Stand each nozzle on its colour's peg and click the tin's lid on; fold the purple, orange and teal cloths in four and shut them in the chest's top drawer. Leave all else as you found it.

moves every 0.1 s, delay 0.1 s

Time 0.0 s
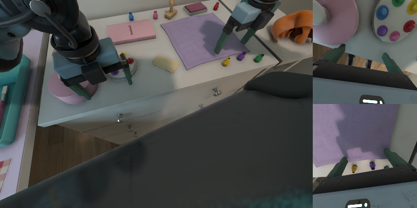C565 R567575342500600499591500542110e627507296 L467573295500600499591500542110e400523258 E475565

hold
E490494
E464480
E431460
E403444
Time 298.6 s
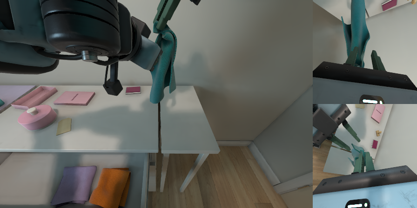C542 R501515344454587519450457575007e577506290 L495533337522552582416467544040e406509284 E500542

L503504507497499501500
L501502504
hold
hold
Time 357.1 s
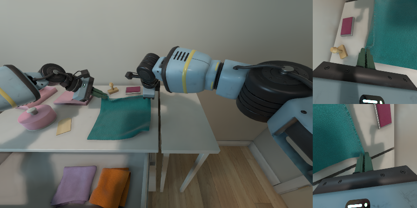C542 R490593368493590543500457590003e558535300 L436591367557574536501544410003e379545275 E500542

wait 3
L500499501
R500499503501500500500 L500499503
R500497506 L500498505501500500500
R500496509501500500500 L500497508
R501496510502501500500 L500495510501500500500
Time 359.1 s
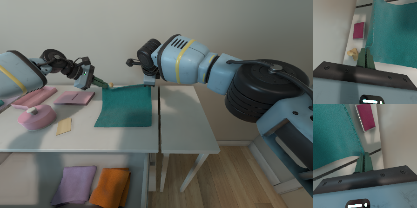C542 R491583378493588547500453588003e550534299 L436582377557573539500547412003e387543281 E500542

hold
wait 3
R500501496 L500501495500500499500
R500503492501500499500 L500502490
R500504487 L499502485501501498500
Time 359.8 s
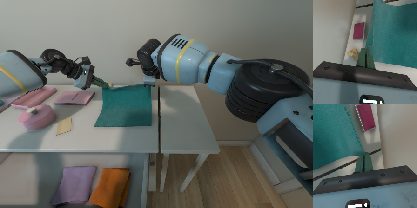C542 R491583377493588547500453588003e552534299 L436582376557572539501547412003e385543280 E500542

R500504484501500499500e513492501 L499503482501502497500
R500504482502500499500 L499504481
R500504482502500499500 L500504481
R501505481502500500500 L500505481
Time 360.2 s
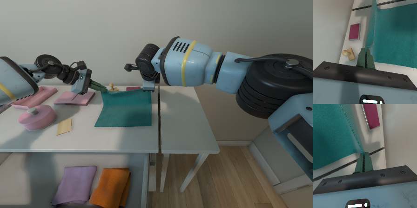C542 R491586370494587549499450587003e558531299 L436584369560570538500548412003e378544274 E500542

R501504482502500500500 L499504482501500500500
R500504482502500500500 L499504482
R500505482502500500500 L499505482501500500500
R501506481502500500500 L499506482
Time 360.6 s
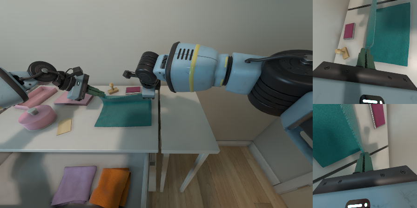C542 R491587362494585552500448585003e563530299 L436586360560570539501548412003e373545268 E500542

R501507482502500500500e508496499 L500506482
R501507482503500500500e505495499 L499507482501500500500e491499488
R501507483503501499500 L499507483
R501507484503500500500 L499507483501500500500
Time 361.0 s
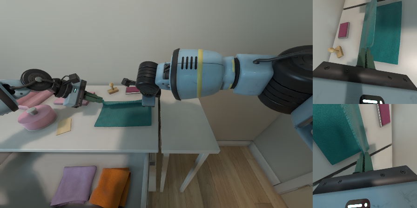C542 R492590354494583555500444583003e566528299 L436588353560569540501549413003e368544262 E500542

R501509483502500500500 L499509483
R501510483503500500500 L499509484501501500500
R500510484503500499500 L499510484
R500511484503500500500 L499511484
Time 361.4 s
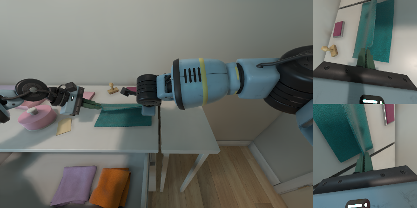C542 R492594347494581559500441581003e568529299 L435592345560569540500550413003e365546256 E500542

R500511485503500500500 L499511485
R501512485503500500500e499500500 L499511485
R501512485503501499500e498500500 L499511485
R500510487 L499511487e495501490
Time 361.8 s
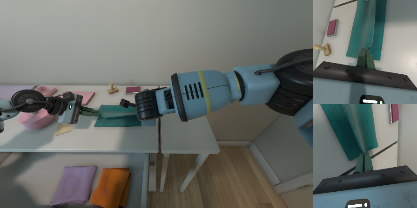C542 R492599340494578562500438578003e568529299 L435597339560569540500550413003e363547251 E500542

R500509489502500500500 L499509489
R500507492 L499506492
R501507494 L500507494
R500503497 L499503497
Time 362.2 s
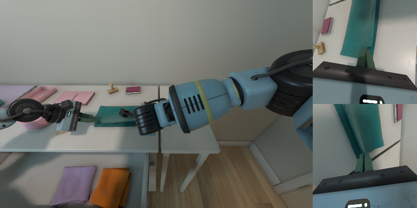C542 R492602336494577564500436577003e567531299 L435600334561569540500550413003e362547249 E500542

hold
hold
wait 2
R502501500 L500501500
R502501500501500500511 L500501500500499501511
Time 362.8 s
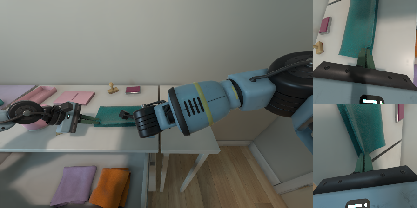C542 R492603336494577564500436577003e567531299 L435601334561569540500550413003e361547249 E500542

R502500501 L500501501
R501499502 L499499502501500500500
L500499502
R500498500 L499499501
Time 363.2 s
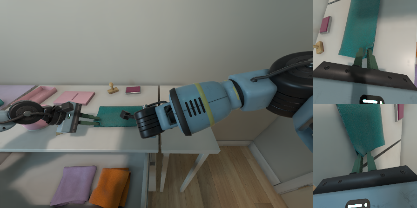C542 R493603336494576565500435576014e568531299 L435601334560569540500550414014e362547249 E500542

R500495497 L497496498
R500491493 L493492495
R501487488 L489487493
R502484486499500499526 L488485492500501500531
